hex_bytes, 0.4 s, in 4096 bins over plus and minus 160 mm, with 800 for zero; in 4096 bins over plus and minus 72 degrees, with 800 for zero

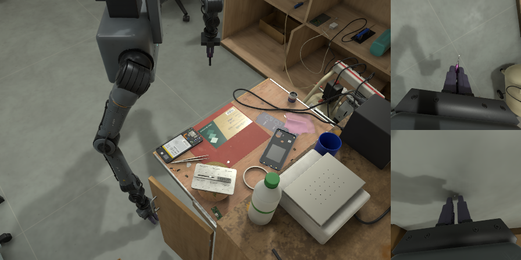R -231 1671 662, 34 90 -27, 62 0 78, 13. L 63 1160 1358, 0 100 0, 100 0 -2, 8. Camera 1696, -1 80 60, 100 1 0

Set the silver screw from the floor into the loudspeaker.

7F47EA85D800800800DBC800800800800800800EFE
